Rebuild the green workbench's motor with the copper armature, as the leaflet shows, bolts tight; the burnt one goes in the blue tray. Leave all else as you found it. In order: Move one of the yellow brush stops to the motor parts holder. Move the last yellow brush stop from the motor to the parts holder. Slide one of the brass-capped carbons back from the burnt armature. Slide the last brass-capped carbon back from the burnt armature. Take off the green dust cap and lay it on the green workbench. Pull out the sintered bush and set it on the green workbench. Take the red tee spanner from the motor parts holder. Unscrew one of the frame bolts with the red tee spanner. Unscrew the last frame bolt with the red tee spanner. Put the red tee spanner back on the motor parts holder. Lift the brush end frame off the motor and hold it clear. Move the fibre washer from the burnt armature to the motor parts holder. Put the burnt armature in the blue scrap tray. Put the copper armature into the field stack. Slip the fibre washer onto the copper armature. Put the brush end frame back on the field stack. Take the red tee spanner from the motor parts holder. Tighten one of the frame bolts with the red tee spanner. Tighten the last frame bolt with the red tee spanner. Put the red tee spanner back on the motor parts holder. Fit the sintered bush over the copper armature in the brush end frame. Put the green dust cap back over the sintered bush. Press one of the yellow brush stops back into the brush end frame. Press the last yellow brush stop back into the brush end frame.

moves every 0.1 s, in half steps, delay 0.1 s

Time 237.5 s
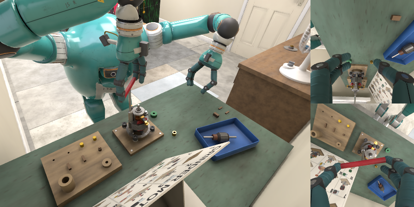C540 R486575351499600498534502594089t500445646i512554646m488547647e417541341 L548602396467591473563500423049t500534646i512467647m488467647e579563484

Rt500529499i500476500m500484499
Ri500476499
Rt500530496i500467497m500485497
Ri500464496m500489497
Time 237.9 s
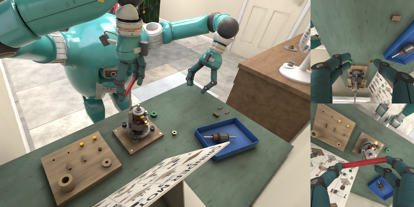C540 R486575351499600498534502594078t500449646i512556647m488533646e417541341 L548602396467591473563500423049t500534646i512467647m488467647e579563484

Rt500529495i500462496m500492498
Rt500528496
R499498502
R499488502t500525497i500466498m500501501
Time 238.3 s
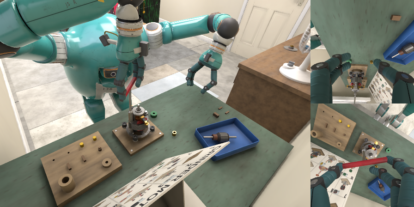C540 R486575351498600498534503594071t500451646i512557646m488522644e417541341 L548602396467591473563500423049t500534646i512467647m488467647e579563484

R499474502t500524498i500467498m500503501
R501462503t500523498i500468498
R501458498t500521498i500468498m500503500
R491466489500504500500i500467498
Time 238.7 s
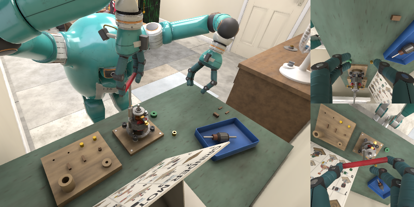C540 R486570351499600498534502594072t500451646i512557646m488524645e417539342 L548602396467591473563500423049t500534646i512467647m488467647e579563484

R480480477500510500500i500465497m500502500
R462498456500518500500t500522498i500464497e463502492
R447514433500524500500t500524497i500463497m500499500e444512485
R436522419500530500500m500498500e434520484
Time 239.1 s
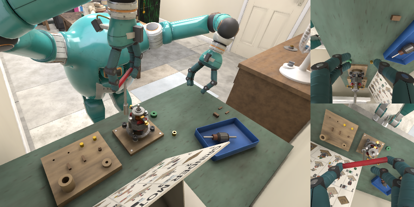C540 R482566346498600498541502591073t500451646i512557646m488526645e414538342 L548602396467591473563500423049t500534646i512467647m488467647e579563484

R430526415500534500500i500463497e427514490
R428526412498534499500i500464497e427508497
R426524412498534499500i500467498e436512497
R426526412501534498500t500522498i500468498m500501500e444520496
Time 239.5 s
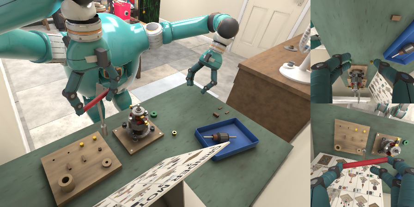C540 R467571327499600498562502579072t500451645i512557646m488524644e399541340 L548602396467591473563500423049t500534646i512467647m488467647e579563484

R428526412500534500500e453522497
R436522421500530500500t500520498i500468498m500502500e465520497
R446520435498526499500e473512499
R464524458498518499500i500466498e479512499
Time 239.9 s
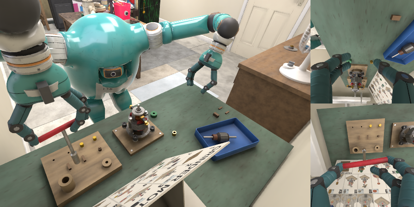C540 R452577309499600499579501561073t500451645i512558646m488525645e388545339 L548602396467591473563500423049t500534646i512467647m488467647e579563484

R482524479i500464497
R494516492499502502500
Rt500522498m500499500
hold
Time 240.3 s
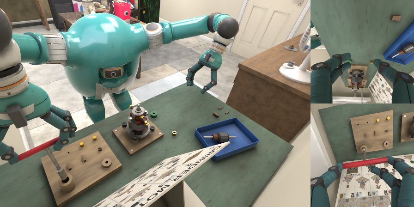C540 R446582302499600499584501554073t500451645i512557646m488526645e385547339 L548602396467591473563500423049t500534646i512467647m488467647e579563484

Ri500467498
R500500500t500521498i500469498m500501500
R502504501
R504508499498498499500t500520499i500470499
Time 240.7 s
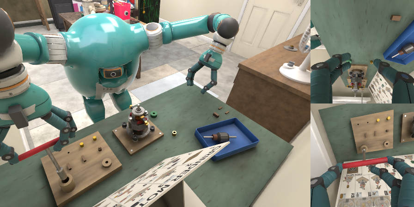C540 R446582302499600499584502554073t500451645i512557646m488525645e385547339 L548602396467591473563500423049t500534646i512467647m488467647e579563484

R503510499i500467499
R500508500i500465498
R500508500t500521498
R502508501
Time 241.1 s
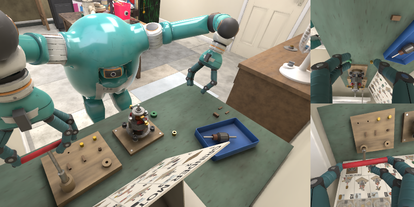C540 R447584302499600498584502555074t500451645i512557646m488526645e385548339 L548602396467591473563500423049t500534646i512467647m488467647e579563484

R500506500
hold
hold
hold
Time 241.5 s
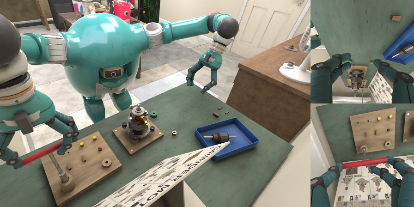C540 R447585302499600498584502555074t500451645i512557646m488526645e385549339 L548602396467591473563500423049t500534646i512467647m488467647e579563484

R500522500
R502542501
R500542500
R500528500
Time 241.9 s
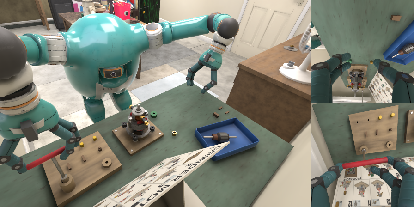C540 R447591302499600498584502555074t500451645i512557646m488526645e384550338 L548602396467591473563500423049t500534646i512467647m488467647e579563484

R500514500
R500504500
hold
hold
Rt500511500i500482501
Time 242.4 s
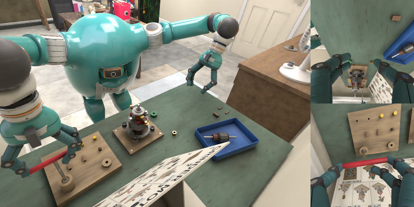C540 R447594302499600498584502555075t500450645i512558646m488526645e383552338 L548602396467591473563500423049t500534646i512467647m488467647e579563484

Rt500500501i500500501
Rt500498500i500501500m500502500
Rt500497500i500502500m500503500
Rt500497499i500503499m500505500
Rt500493500i500507500m500513501
Rt500490500i500510501m500527502
Rt500493500i500506501m500526502
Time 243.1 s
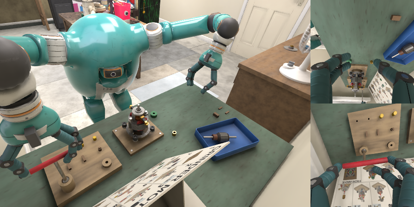C540 R447594302499600498584502555084t500446645i512562646m488532645e383552338 L548602396467591473563500423049t500534646i512467647m488467647e579563484

Rt500497500i500500501m500519501
Ri500495500
Ri500493500
Ri500493500m500502499
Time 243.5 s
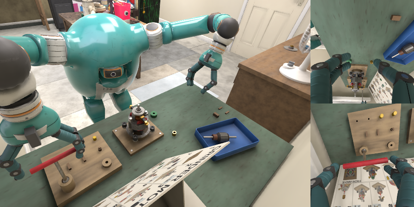C540 R447594302499600498584502555105t500440645i512566647m488557647e383552338 L548602396467591473563500423049t500534646i512467647m488467647e579563484

R500492500i500495500
R500476500
R509464505
R520464515
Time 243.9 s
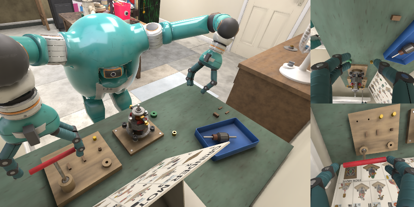C540 R447592302499600498584502555103t500439645i512560647m488559646e383551338 L548602396467591473563500423049t500534646i512467647m488467647e579563484

R539468528e529478501
R561468544502498501500e544474502
R580470557502496501500
R588476564500496500500
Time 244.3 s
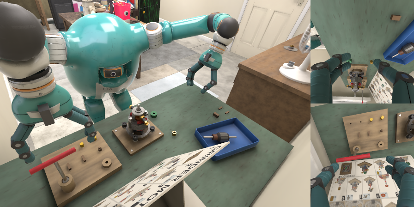C540 R455584308499600498583502555103t500439645i512559647m488559646e390547338 L547602396467591473563500423049t500534646i512467647m488467647e579563484

R590492564501496498500
R590514564e564492503
R590532564503496499500e566496503
R588538564e568502504
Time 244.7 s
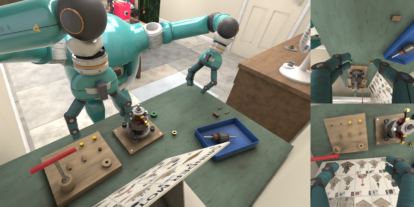C540 R475583322499600498582501557103t500439645i512559647m488559646e405544338 L548602396467591473563500423049t500534646i512467647m488467647e579563484

R587542561501496498500e572508505
R587542561501496498500e575508510
R589540562501496498500
R588540564
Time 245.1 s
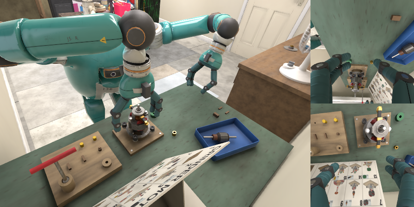C540 R494591336499600499580501560103t500439645i512559647m488559646e421545340 L548602396467591473563500423049t500534646i512467647m488467647e579563484

R585546560501496498500
R580556557e576520526
R573566552501498498500
R563574545501498498500
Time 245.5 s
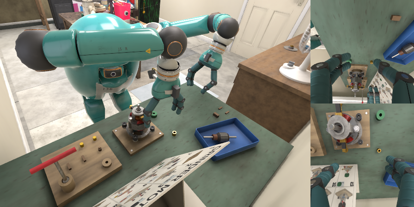C540 R513602350500600499579500562103t500439645i512559647m488559646e438549345 L548602396467591473563500423049t500534646i512467647m488467647e579563484

R548572533
R534554524500498500500
R521532513
R508514507
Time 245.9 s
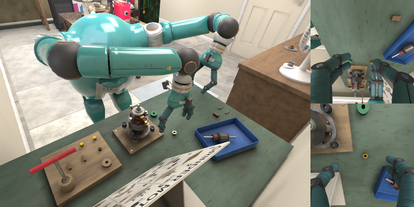C540 R524617358500600500578500563103t500439645i512559647m488559646e450557349 L548602396467591473563500423049t500534646i512467647m488467647e579563484

hold
hold
hold
Rt500508500i500491500m500491500
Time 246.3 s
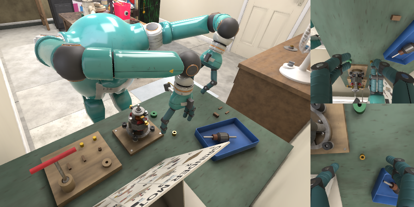C540 R525618359500600500578500563103t500439645i512559647m488559646e451558349 L548602396467591473563500423049t500534646i512467647m488467647e579563484

Rt500511500i500488500m500487500
Rt500511500i500488500m500487500
Rt500507500i500488500m500487500
Rt500505500i500488500m500487500
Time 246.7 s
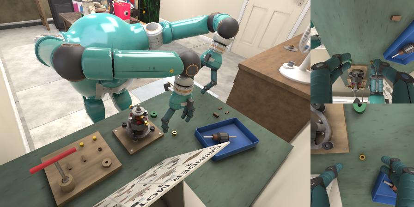C540 R525618359500600500578500563081t500450645i512548647m488547646e451558349 L548602396467591473563500423049t500534646i512467647m488467647e579563484

Rt500504500i500488500m500487500
Rt500507500i500488500m500488500
Rt500508500i500488500m500488500
Rt500509500i500488500m500488500
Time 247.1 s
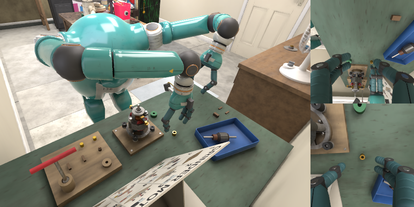C540 R525618359500600500578500563061t500456646i512534647m488533646e451558349 L548602396467591473563500423049t500534646i512467647m488467647e579563484

Rt500512500i500488500m500490500
Rt500512500i500495500m500496500
Rt500512500i500495500m500496500
Rt500509500i500499500m500500501
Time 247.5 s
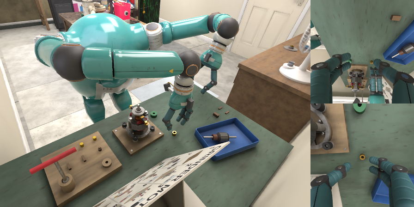C540 R525618359500600500578500563037t500469646i512523647m488523646e451558349 L548602396467591473563500423049t500534646i512467647m488467647e579563484

Rt500506499i500493499m500494499
Rt500503500i500499500m500499500
Rt500506499i500496499m500495499
Rt500514496i500491497m500490497
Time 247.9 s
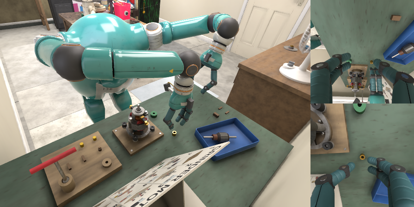C540 R525618359500600500578500563026t500476645i512519646m488519646e451558349 L548602396467591473563500423049t500534646i512467647m488467647e579563484

Rt500502500i500499500m500499500
Rt500498501i500503501m500504501
hold
hold
